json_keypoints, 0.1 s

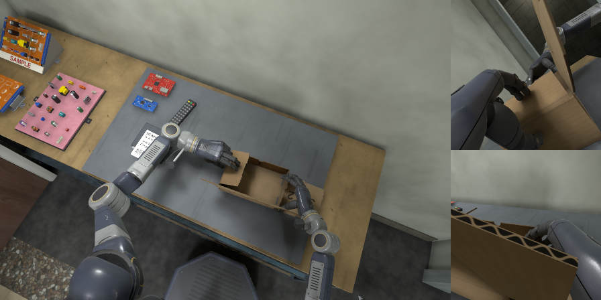R 508 -96 932, 12 72 -69, 97 5 23, 96, tips 15 -22 118, 21 99 126, 9 103 125, -15 105 120, -27 96 106. L 519 110 959, 1 -69 -72, -1 72 -69, 62, tips 15 -8 124, 24 -86 126, 6 -84 125, -10 -40 66, -21 -39 60. Base. Camera 196 -1 1949, 35 14 -93, 37 -93 0
{"right": {"points": [493.1, -182.3, 1014.0, 451.6, -99.4, 918.3, 564.3, -93.2, 945.0], "thumb": [14.6, -21.8, 118.1], "index": [21.1, 98.5, 125.9], "middle": [9.1, 103.3, 125.0], "ring": [-15.2, 105.1, 119.6], "little": [-27.4, 96.5, 105.9]}, "left": {"points": [517.5, 193.6, 1045.3, 518.6, 140.0, 930.3, 519.3, 80.8, 987.3], "thumb": [14.6, -7.8, 124.3], "index": [23.8, -85.6, 125.5], "middle": [6.3, -84.5, 125.0], "ring": [-9.7, -40.4, 65.9], "little": [-20.8, -39.0, 59.6]}, "base": [0.0, 0.0, 0.000]}

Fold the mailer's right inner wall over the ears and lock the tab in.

{"right": {"points": [494.7, -181.6, 1008.8, 450.3, -98.5, 914.5, 563.6, -91.7, 938.5], "thumb": [14.8, -19.9, 119.0], "index": [21.0, 99.0, 125.7], "middle": [3.7, 101.5, 125.6], "ring": [-12.2, 96.8, 121.5], "little": [-27.3, 96.7, 105.8]}, "left": {"points": [518.7, 183.4, 1045.8, 519.4, 133.9, 928.9, 520.2, 72.4, 984.3], "thumb": [14.4, -7.4, 124.5], "index": [23.8, -85.1, 125.6], "middle": [6.4, -85.7, 125.5], "ring": [-9.8, -40.4, 65.8], "little": [-20.9, -39.0, 58.9]}, "base": [0.0, -0.1, 0.000]}
